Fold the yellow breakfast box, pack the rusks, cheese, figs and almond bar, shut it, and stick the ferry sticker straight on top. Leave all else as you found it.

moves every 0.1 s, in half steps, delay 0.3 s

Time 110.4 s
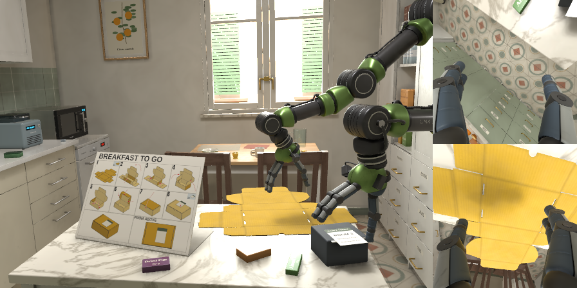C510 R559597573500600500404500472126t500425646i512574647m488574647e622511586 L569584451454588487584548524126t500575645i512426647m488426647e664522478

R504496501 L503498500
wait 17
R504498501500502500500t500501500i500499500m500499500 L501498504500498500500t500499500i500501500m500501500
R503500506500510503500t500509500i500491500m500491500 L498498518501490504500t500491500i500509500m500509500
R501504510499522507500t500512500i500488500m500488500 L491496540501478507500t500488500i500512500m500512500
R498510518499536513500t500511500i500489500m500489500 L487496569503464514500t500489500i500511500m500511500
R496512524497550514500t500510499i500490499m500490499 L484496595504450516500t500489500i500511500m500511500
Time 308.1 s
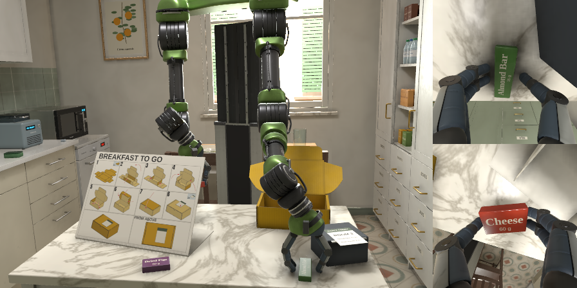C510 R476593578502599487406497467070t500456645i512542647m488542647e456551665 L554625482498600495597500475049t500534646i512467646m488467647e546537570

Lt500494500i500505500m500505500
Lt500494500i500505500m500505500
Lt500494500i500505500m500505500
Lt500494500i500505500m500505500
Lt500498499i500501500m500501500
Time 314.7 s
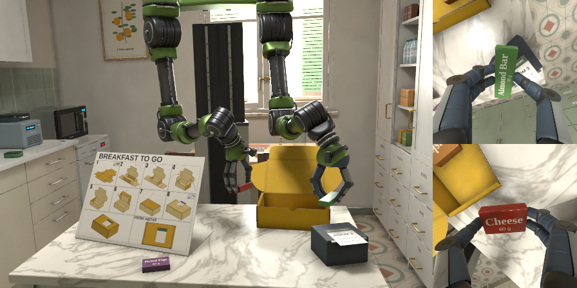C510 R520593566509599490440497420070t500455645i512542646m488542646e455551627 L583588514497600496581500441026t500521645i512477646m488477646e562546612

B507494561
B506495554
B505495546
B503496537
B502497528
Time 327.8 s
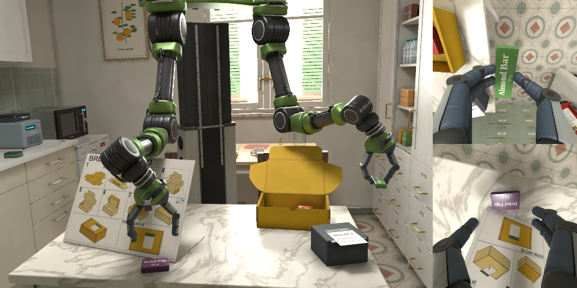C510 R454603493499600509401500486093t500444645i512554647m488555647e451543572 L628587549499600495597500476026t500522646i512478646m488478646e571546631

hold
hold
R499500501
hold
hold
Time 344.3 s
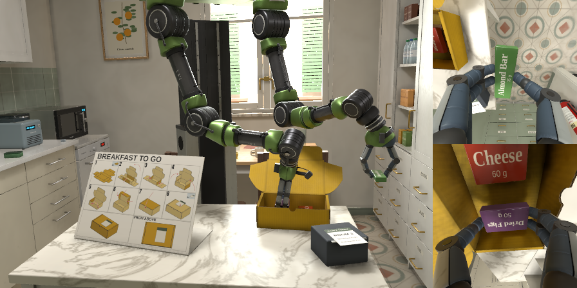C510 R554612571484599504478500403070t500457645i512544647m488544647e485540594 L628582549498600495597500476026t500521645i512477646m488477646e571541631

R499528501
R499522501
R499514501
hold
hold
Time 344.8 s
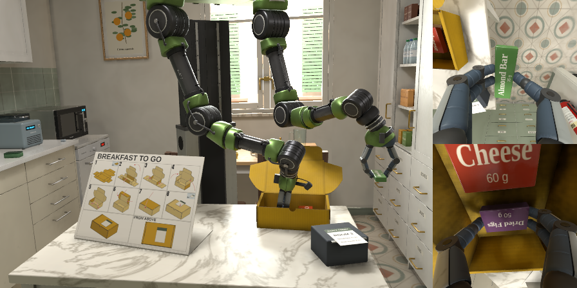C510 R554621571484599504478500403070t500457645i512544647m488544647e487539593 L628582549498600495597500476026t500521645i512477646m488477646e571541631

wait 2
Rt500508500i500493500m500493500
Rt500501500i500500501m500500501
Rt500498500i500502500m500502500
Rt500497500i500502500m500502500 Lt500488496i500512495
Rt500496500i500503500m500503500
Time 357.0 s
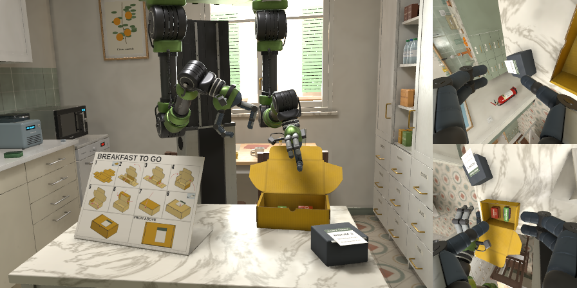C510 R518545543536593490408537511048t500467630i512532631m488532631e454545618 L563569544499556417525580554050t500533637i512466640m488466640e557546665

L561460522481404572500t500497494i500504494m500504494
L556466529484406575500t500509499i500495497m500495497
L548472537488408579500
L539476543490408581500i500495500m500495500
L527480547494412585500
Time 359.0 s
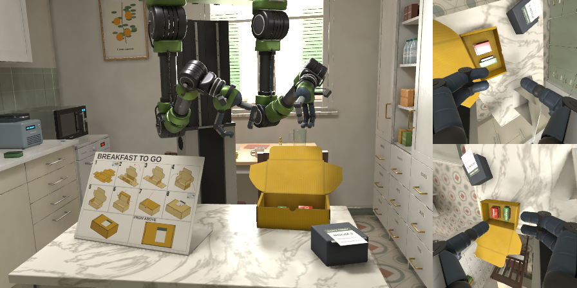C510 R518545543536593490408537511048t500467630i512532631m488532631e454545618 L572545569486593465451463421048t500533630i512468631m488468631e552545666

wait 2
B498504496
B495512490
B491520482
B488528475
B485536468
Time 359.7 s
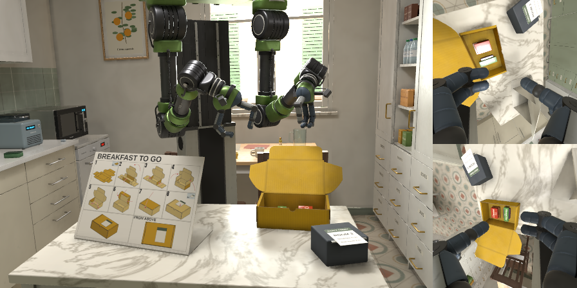C510 R518545543536593490408537512048t500467630i512532631m488532631e454545619 L571545569485593466451463421048t500533630i512468631m488468631e553545666

B482544462
B479550456
B477555451
B476559447
B476562445
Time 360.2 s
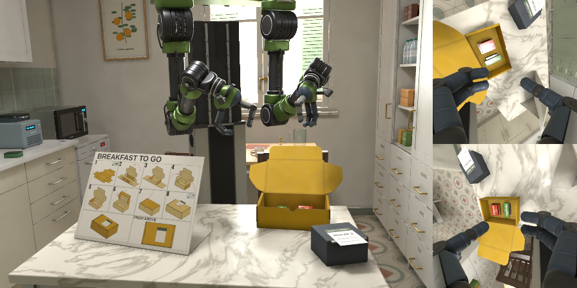C510 R519545555535593487409537521048t500467630i512532631m488532631e463545636 L574544576482593467443463426048t500533630i512468631m488468631e566545674

B475564443
B474566442
B474566442
B475565443
B475562445
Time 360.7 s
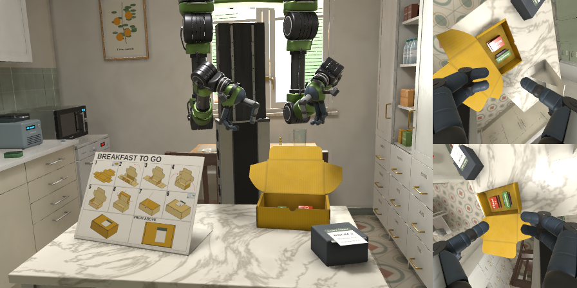C510 R524545577532593480415537538048t500467630i512532631m488532631e485545668 L582544586476593472430463439048t500533630i512468631m488468631e593545684

B476558448
B478554452
B481549457
B483542462
B485534468
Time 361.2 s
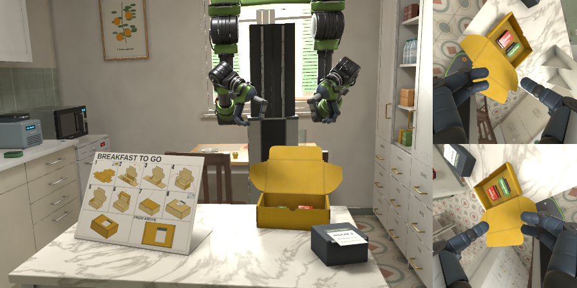C510 R534545599527593474425537555048t500467630i512532631m488532631e515545696 L594544596470593477419463455048t500533630i512468631m488468631e624545689

B488527476
B492519483
B496510490
hold
hold
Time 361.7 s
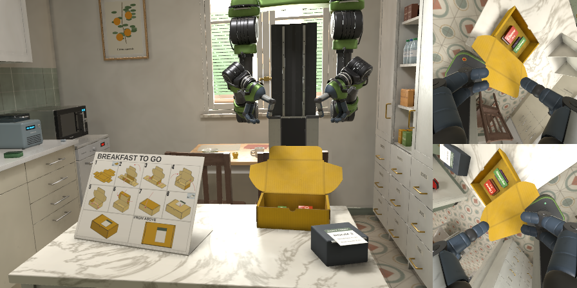C510 R543545611523593471433537564048t500467630i512532631m488532631e536545710 L601545600467593481414463466048t500533630i512468631m488468631e643545689

hold
hold
hold
hold
R503502503 L503502503
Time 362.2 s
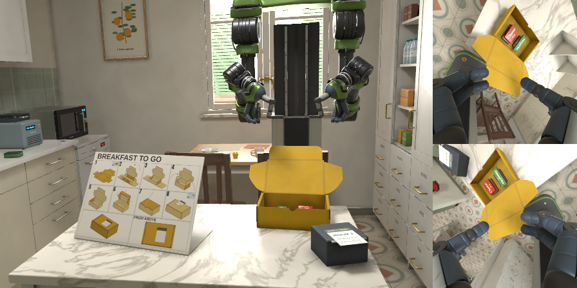C510 R543545613523593470434537565048t500467630i512532631m488532631e539545711 L601545600467593482413463467048t500533630i512468631m488468631e646545689

R500512503e500512500 L501512501e500512500
R499526501e499528499 L499526501e500528500
R499544501e500544500 L499542501e500544500
R500558503e501552504 L500558503e501552504
R501564501e501554507 L500564503e501554507
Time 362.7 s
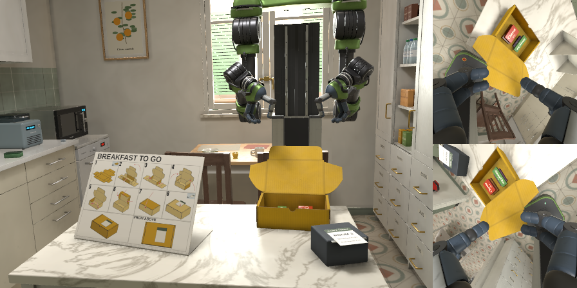C510 R543545613522593470434537565048t500467630i512532631m488532631e539546711 L602545601467593482413463467048t500533630i512468631m488468631e646546689

R503560503e501554504 L501562504e500554506
R501554501e501554501 L500556503e500554503
R500552503e500554500 L500552503e500554500
R500552503e500554500 L501550501e500554497
R500554503e500554500 L501552501e500554500
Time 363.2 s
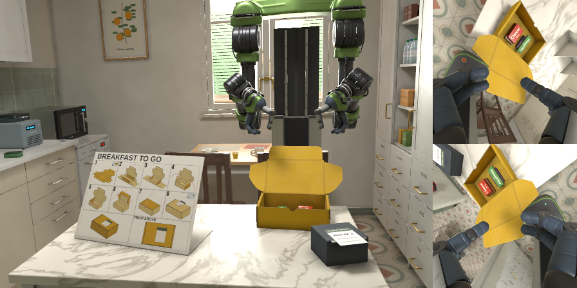C510 R543557613523593471434537565048t500467630i512532631m488532631e539555712 L601556601467593482413463467048t500533630i512468631m488468631e646555690

R500552503e500554500 L501552501e500554500
R500552503e500554500 L500554503e500554500
R500552503e499554499 L500552503e500554500
R501546501e499554496 L500546503e499554496
R501534501e497550491 L500534503e499550490
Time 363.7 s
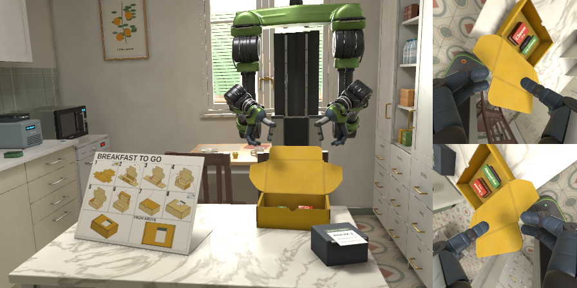C510 R543568613523593470434537565048t500467630i512532631m488532631e539567712 L601567600467593482413463467048t500533630i512468631m488468631e646567690

hold
hold
hold
hold
R497510514 L507510510501502501500
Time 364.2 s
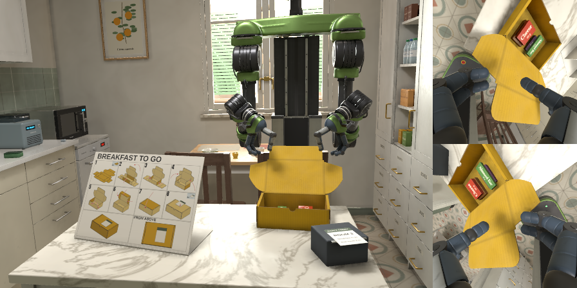C510 R543576613523593470434537565048t500467630i512532631m488532631e539577711 L601576601467593482413463467048t500533630i512468631m488468631e646577689

R494520525501498499500 L514520517503504500500
R490534544504498496500 L525536528504506501500
R488542557503498494500 L532544536506508503500
R488542557503498494500 L534544537504508504500
R491534548501500496500 L528536531504508504500
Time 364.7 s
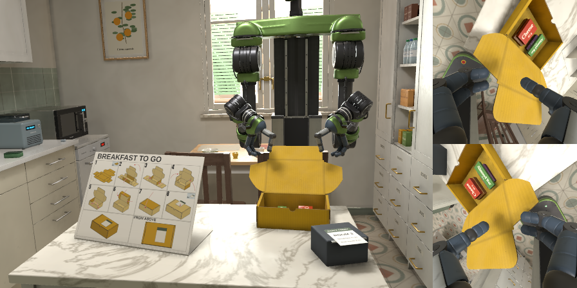C510 R543578614523593471434537565048t500467630i512532631m488532631e539577713 L602578602467593483413463468048t500533630i512468631m488468631e646577690

R494522528501500496500 L518522518
R497512514 L508512509
hold
hold
hold
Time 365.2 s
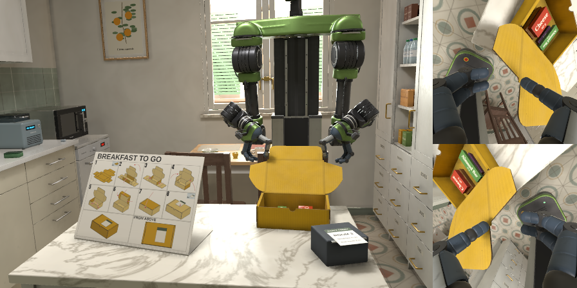C510 R541585624527592472435538565048t500467630i512532631m488532631e545575724 L608585608464592487412462471048t500533630i512468631m488468631e644576698

hold
R506510492494500503500 L490510496493500501500
R513522479489500503500 L480522486489498503500
R516534468483500506500 L472534477483498503500
R513538462480500506500 L472538472482498504500
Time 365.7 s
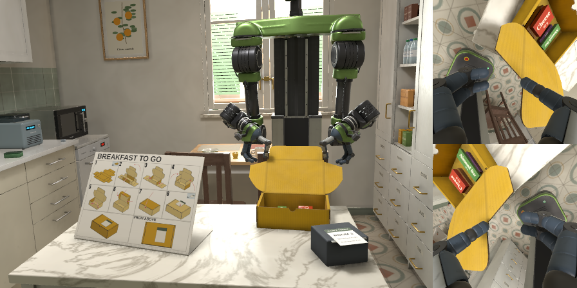C510 R541586624527592473435539565048t500467630i512532631m488532631e545575724 L608586608464592488412462472048t500533630i512468631m488468631e644576698

R506538460480500506500 L478538469480500503500
R499532465483498506500 L485532470482502501500
R499520476489486517500 L492520477482514490500
R499506484493472530500 L494508486480528477500
R500496489498458544500 L496496490479542462500
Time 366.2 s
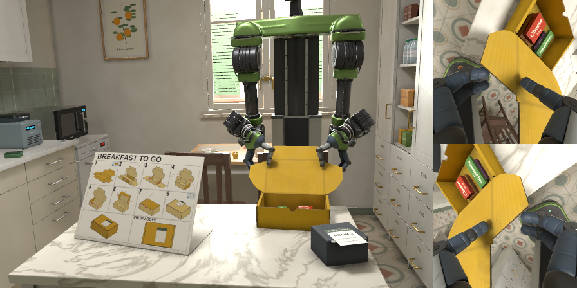C510 R543593617524589462433543560048t500467630i512532631m488532631e545574727 L603593602462590477413457476048t500533630i512468631m488468631e646575701

R500488486503448551500 L494488489480552452500
R502482482505444557500 L490482484482556448500
R503478477507442558500 L487478482480558446500
R507474470505440557500 L480474477480560449500
R514472466505440551500 L472472474480560452500i500502499
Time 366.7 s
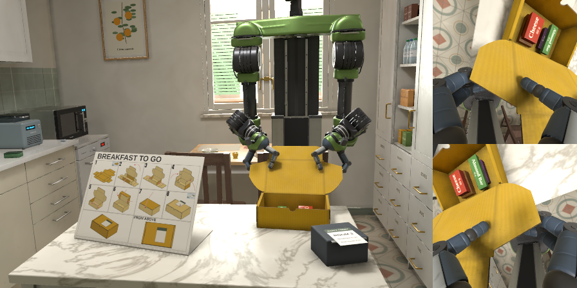C510 R542594613510593464412526540049t500467630i512532631m488532631e541576721 L602594599475593472403475503048t500533630i512467631m488468631e647576695

R526472458504448538500 L458470474486552463500
R537472455507460524500i500498499 L446472474494540475500t500501500i500503499
R544474454507474510500 L441474477504526487500i500504499
R543478458509488497500i500496499 L444478480510512499500i500505499
R527480468509508477500i500495498 L462480484518492516500i500506499
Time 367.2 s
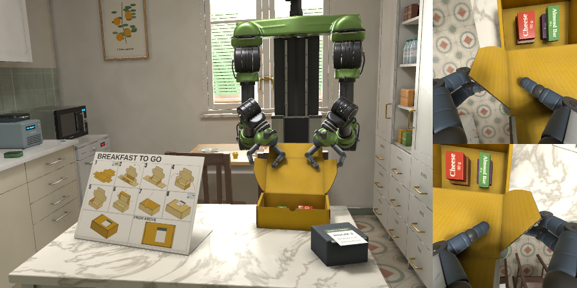C510 R544589606490594467400491503049t500467629i512535631m488532631e536578702 L597589593494594466410509542049t500533630i512465631m488468631e643578677

R507480479510526456500 L485480484527474536500
R490478484510542436500i500495498 L502480482538458553500i500505498
R480478486512552421500 L511478477545448565500
R473478487510556414500i500496499 L519478476548444574500
R468480493506556410500 L527478479545444579500
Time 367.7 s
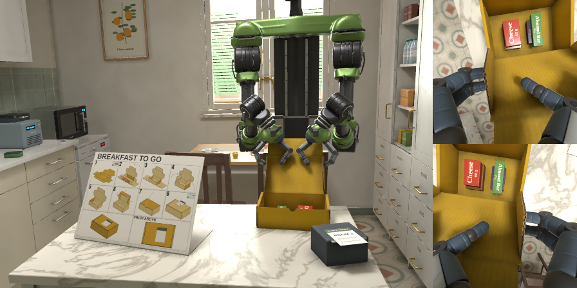C510 R550585599502596473400503503049t500467630i512533630m488532631e536576688 L589585589486596476409498542048t500533630i512468631m488468631e638576665

R465480510493550408500 L537482495533450588500
R464484532476540411500i500498500 L547484513516460591500i500502500
R461494561452518435500i500499501 L561494539484482578500i500501500
R459504580429496468500 L573504554450504558500
R454516579422478512500i500501501 L575516553425522524500i500499501
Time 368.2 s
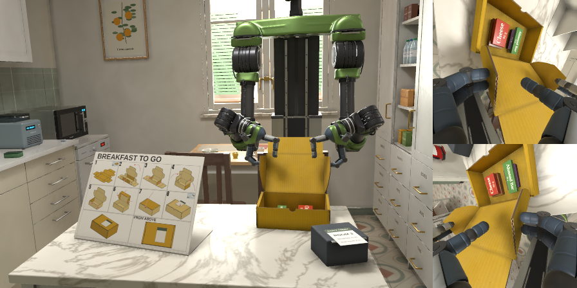C510 R545580597548581467427558537048t500467630i512530630m488532631e534577695 L592581586442581492419442499047t500533630i512470630m488468631e643577669

R454522568425466543500i500502500 L570522540415534494500i500498501
R460526548439462560500 L556526526420538473500
R469526534453464561500i500502500 L541524516431536464500
R481518521471474545500 L525516509453526473500i500499500
L513508507
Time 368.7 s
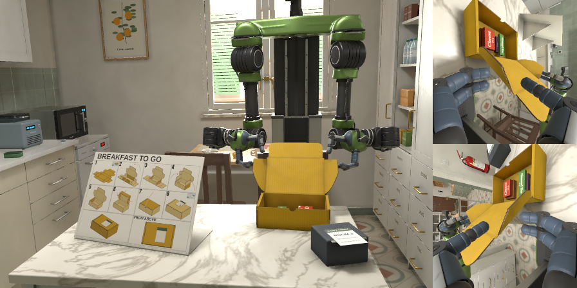C510 R536581611558555441431573500048t500467630i512531631m488532631e543577712 L606582594421555473438427531048t500533630i512469630m488468631e643577686

R499502507494494511500 L506502506490506493500
hold
hold
hold
R516506504489496511500 L487508513482504496500
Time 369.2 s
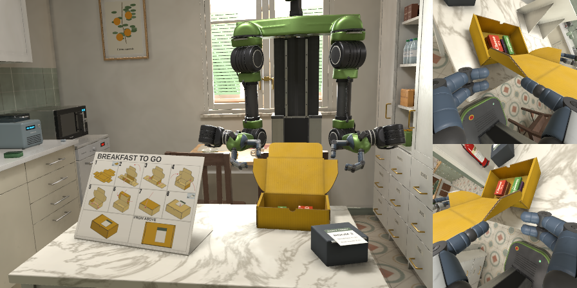C510 R533584614553559438417552479048t500467630i512532631m488532630e542577710 L610584595425558468436448556048t500533630i512468631m488468631e643577685

R532512510476494521500 L476516524463510491500
R551516512462492529500 L463516528449514488500
R557514509457490531500 L456510524445516490500
R552502493459488527500 L452496508451514495500
R544490476465488518500 L453486493463512500500
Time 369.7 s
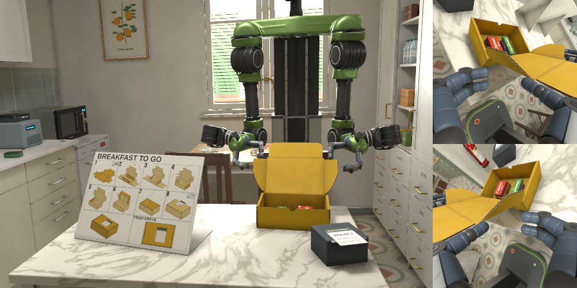C510 R536586614550558435414544474048t500467630i512532631m488532631e544577712 L608586597426557464436457563048t500533630i512468631m488468631e642577688

R536480462473490513500 L453478479475508503500
R531476455479494507500 L453478470482504504500
R526476449486498503500 L454478464487500504500
R522480448490502499500 L458482460493498504500
R514486444 L465486456499496504500
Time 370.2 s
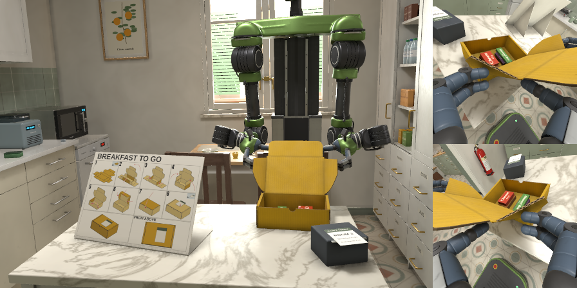C510 R546585610547547425412522459049t500467630i512532631m488532631e546576719 L598585596424547455441479578048t500533629i512468631m488468631e643577693

R506492441500504497500i500498500 L471494450503496503500
R499498436504502496500i500497500 L476500445507498501500
R493502436509502494500 L479504442511498500500i500503500
R489506438514502494500i500496500 L482508442516498499500
R488508439520502494500i500495500 L482510442521498496500i500504500
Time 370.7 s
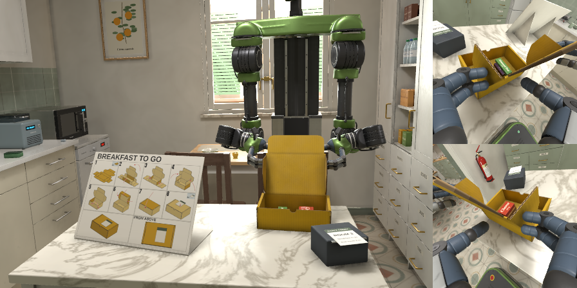C510 R548582598546543422411520459050t500467630i512535631m488532631e541577713 L591582587424543452440480577049t500533630i512466631m488468631e644577686

R488514442527500496500 L483516443527500493500
R488520442531498495500i500496500 L485518445530502490500
R488524442531496495500 L488522445528506492500
R488524445525494494500i500497500 L488524445525508494500
R488524448518492493500 L489524449520508497500
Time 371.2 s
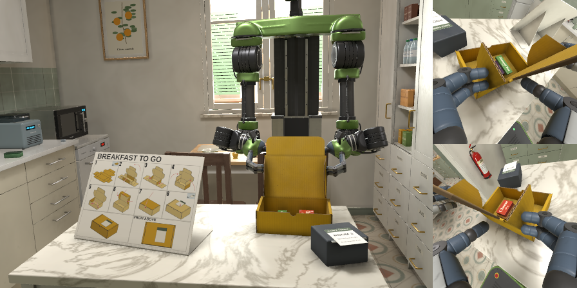C510 R546584586547551428412528463049t500467630i512532631m488532631e535578700 L587584575425551458439471574048t500533630i512468630m488468631e644577672

R489522455513490493500 L489520455514508500500
R492516469509492494500 L493514470508506500500
Ri500499500
hold
hold
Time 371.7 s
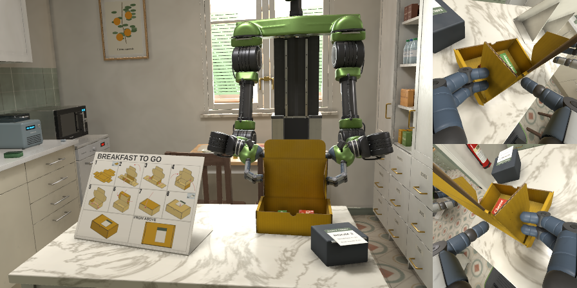C510 R543589575553559438415538464048t500467630i512531630m488532631e529576684 L584589564425559470442462571048t500533629i512468630m488468631e643574655

hold
R501498501i500500501
hold
R503500503i500501500 L500500503 B501500500
R503500509 L501500510i500501501 B503500499
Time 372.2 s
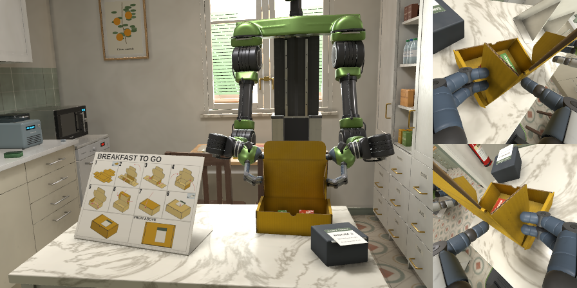C510 R543590573554559440416539463048t500467630i512531630m488532631e528575681 L584590563425559471442461572048t500533629i512468631m488468631e642574652

R504500516 L503500517 B507501499
R504500521 L504500524 B510502498
R507500527 L506500528i500501500 B512502498
R510500530500498500500 L508500531 B513502497
R510498535 L507498535500498500500 B514502497
R508498534 L507498535t500499500 B513502498
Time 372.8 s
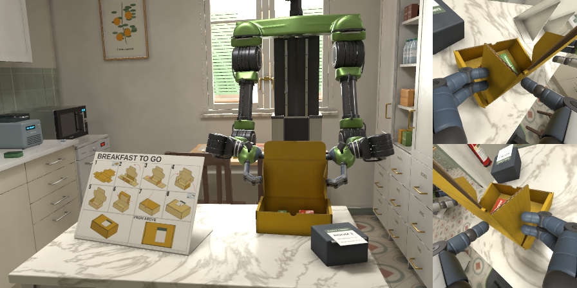C510 R543589573554559440416539463049t500467630i512532630m488532631e528575680 L584590563425559471442461572048t500534629i512468631m488468631e642574651

R508498531500498500500 L505498534 B511502498
R507498527 L506498528i500502499 B508501498
R506498520 L504498521i500502499 B506501499
Ri500498500
hold
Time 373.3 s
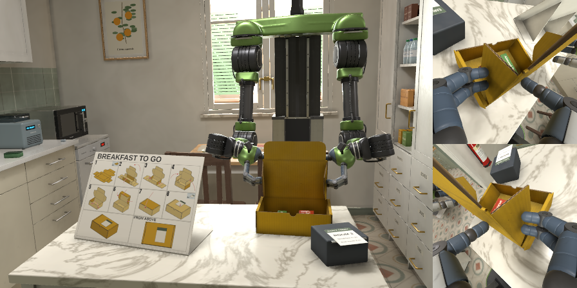C510 R543590572553559439415539464049t500467630i512533630m488532631e530576680 L584590562425559471442461572049t500533630i512468631m488468631e642576651

L500500503
hold
R501500501
hold
hold
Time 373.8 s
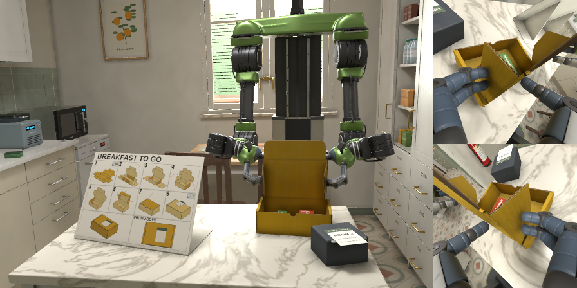C510 R543589573554559440416539463049t500467630i512533630m488532631e530577680 L584590563425559472442461572048t500533630i512468631m488468631e642576652

R503498500500496497500t500509500i500499500m500491500 L500498503
R506496500499492496500t500512500m500488500
R509496497500490494500t500512500m500488500
R509498497499488493500t500501499i500498500m500498499 L501498501
R510500496499488493500t500500497i500497499m500498497 L501498499
R511500497499488493500t500499498
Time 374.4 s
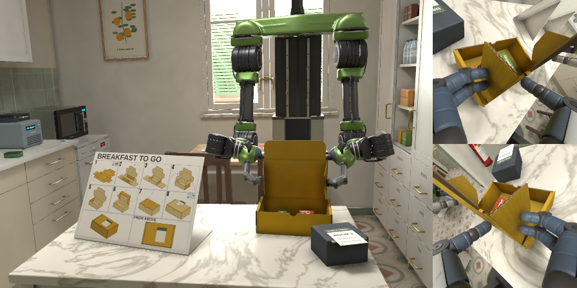C510 R543589573555558440417540462042t500472630i512532631m488529631e530576679 L584590563425559472442461572048t500533630i512468631m488468631e642576652

R511498497499488493500t500504499i500494500m500495499 L499500499
R511498500499488493500i500495500 L499500499
R511498500499488493500 L499500499
R510498499500488494500t500502499 L499500499
R509498494500490494500 L497498494
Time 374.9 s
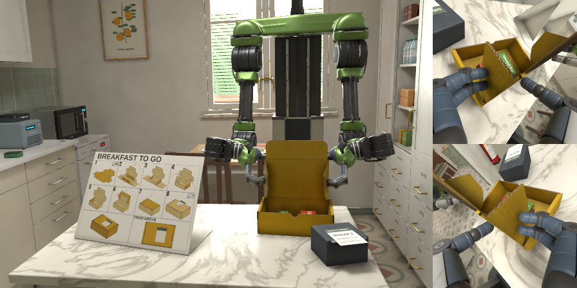C510 R545589573563555445422543455036t500475628i512529630m488527629e528576675 L584589563425559472442461572048t500533630i512468630m488468631e642576651

R506500492 L497498491m500502500
R503502489500496497500 L497498489
R500502489499496499500 L496498487m500503499
R499502487499496499500 L496496487
R499504487i500499500m500496500 L494496486500498500500
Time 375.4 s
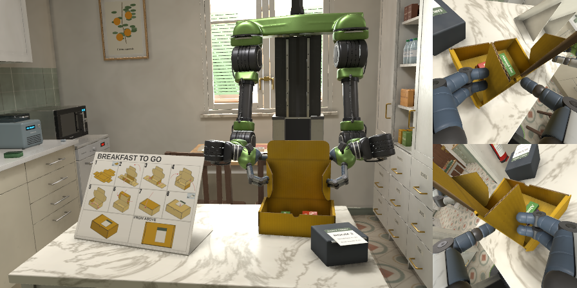C510 R546589572569552450427546449031t500478628i512525630m488526630e527575671 L584589561425559472442461572048t500533630i512469630m488466631e642576650

R499504487500496497500t500502500 L494496486i500500501m500504499
R499504487 L496498484
R499506487 L496498484
R499506487500498497500i500499500 L496498484
R499506487t500502500m500497500 L496498484i500500499m500505499
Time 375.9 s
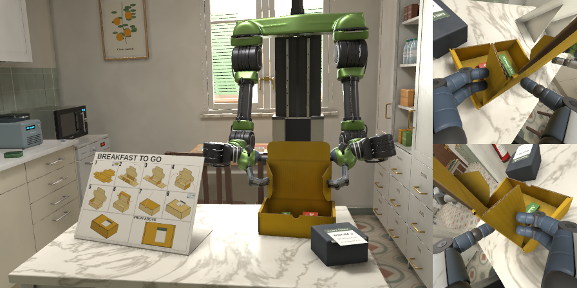C510 R546590569570552451429547447030t500477628i512525630m488524630e526574668 L584589558425559471442461571048t500533630i512469631m488466631e642575647

R499506487499496499500i500499500 L494498483
R500506489t500503500i500499500 L496500482m500505500
R500506489t500503499 L496502484
R501506493501498499500i500498500 L497500489
Rm500497500
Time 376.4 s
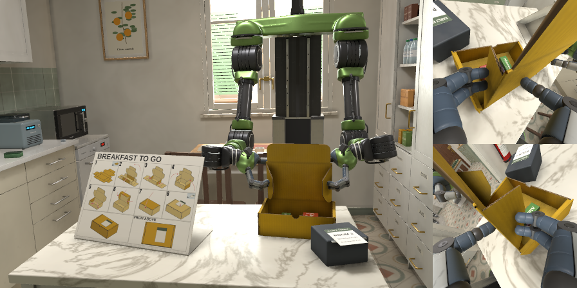C510 R545591567572550452431548446028t500478629i512524630m488522630e524573664 L583589555425559471442461571048t500533630i512468631m488467630e641574644

hold
R501500501t500502500 Lm500504499
hold
hold
L501494499501512501500t500495500i500505500m500501500
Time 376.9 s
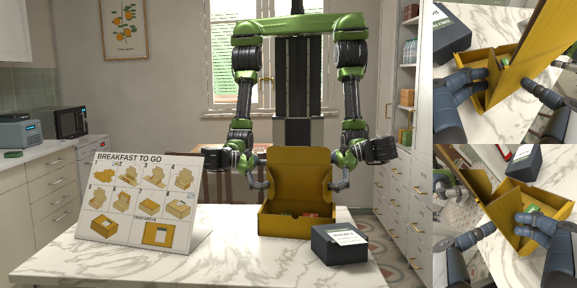C510 R545592565573550454432549445026t500479628i512522630m488521630e524572662 L582590552425559471442461571047t500533630i512468630m488468631e641574642

R504500501 L504490499501524504500t500499500m500500501
L507486496496526513500m500499500
R507500501 L509484494490518524500t500497498i500502499m500503499
R508500500 L507486496486512531500t500491497i500505498m500507498
R511500500t500503499i500499499m500497499 L504486499486508531500t500488495i500508497m500510497
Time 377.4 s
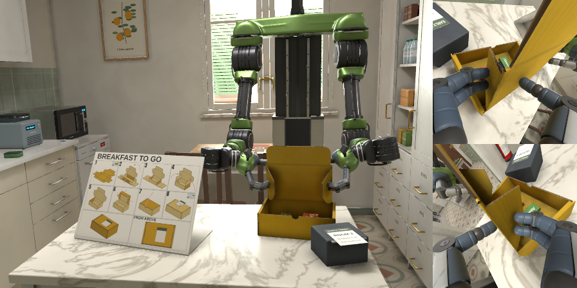C510 R546592565573550454432549445025t500480629i512522630m488521630e524572662 L583589552422558477448460575045t500531630i512470631m488468631e641573639

R513500499 L503488503487506530500
R514500497i500499500 L499490504489502525500t500492497i500509498m500509497
R513500499t500502500 L497492506489502523500t500494499i500507499m500509498
R513500499 L496494507490500518500i500506499m500509498
L496494510491502514500t500496500i500506499m500509498
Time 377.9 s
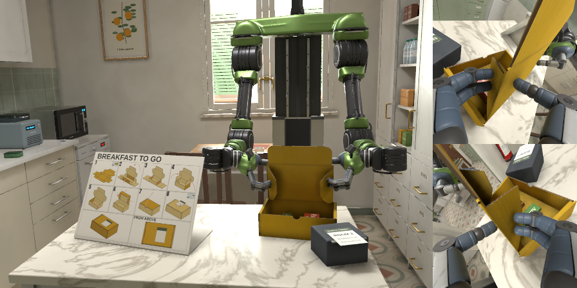C510 R547592565573550454432549445024t500480628i512521629m488521630e524572662 L583586551411540480462458582028t500520625i512476628m488474629e642572635

R508502500 L496494510491502511500t500496500i500505499m500508498
L494494511493504510500t500496500i500505500m500507499
L494496508496504507500t500496500i500504500m500507499
L494496508496506504500i500504500m500507499
R503500500 L496498507499504501500t500497500i500504499
